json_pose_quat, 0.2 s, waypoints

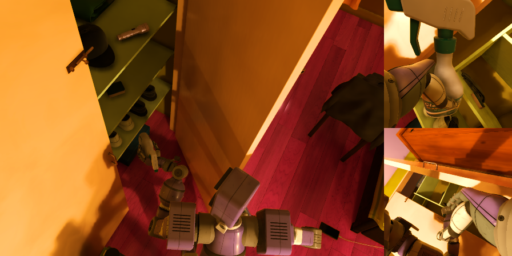R 253 -73 743, -26 81 52, 96 15 25, 73, tips 15 2 124, 21 91 125, 4 91 125, -12 91 121. L 531 375 829, 90 43 -9, 44 -90 0, 51, tips 15 -11 125, 20 -79 127, 2 -76 127, -13 -78 122. Camera -201 250 2366, 48 -6 -87, 4 -100 9
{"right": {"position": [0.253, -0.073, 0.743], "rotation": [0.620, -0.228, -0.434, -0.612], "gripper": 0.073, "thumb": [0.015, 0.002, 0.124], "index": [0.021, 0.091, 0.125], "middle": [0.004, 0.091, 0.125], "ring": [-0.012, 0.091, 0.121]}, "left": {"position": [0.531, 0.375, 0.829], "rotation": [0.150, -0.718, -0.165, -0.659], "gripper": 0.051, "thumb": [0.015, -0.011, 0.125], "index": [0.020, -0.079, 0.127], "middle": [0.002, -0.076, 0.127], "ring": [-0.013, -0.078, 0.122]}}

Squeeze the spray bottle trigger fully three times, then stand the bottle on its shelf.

{"right": {"position": [0.252, -0.072, 0.742], "rotation": [0.622, -0.226, -0.434, -0.611]}, "left": {"position": [0.580, 0.385, 0.855], "rotation": [0.120, -0.725, -0.132, -0.666], "gripper": 0.036, "thumb": [0.015, -0.038, 0.120], "middle": [0.005, -0.053, 0.120], "ring": [-0.012, -0.075, 0.122]}}
